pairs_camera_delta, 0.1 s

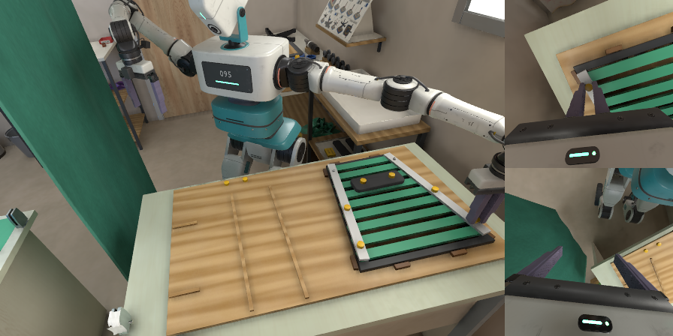R -380 -228 1051, 10 76 64, 87 25 -43, 128. L 616 137 779, 10 76 64, -100 8 6, 18. Base. Camera 724, -10 -76 -64

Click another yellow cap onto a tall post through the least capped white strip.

R: position x=+0 y=+0 z=+0 | L: position x=+0 y=+0 z=+0 grip=-18 | base forward=+0 left=+0 turn_left=+0.0
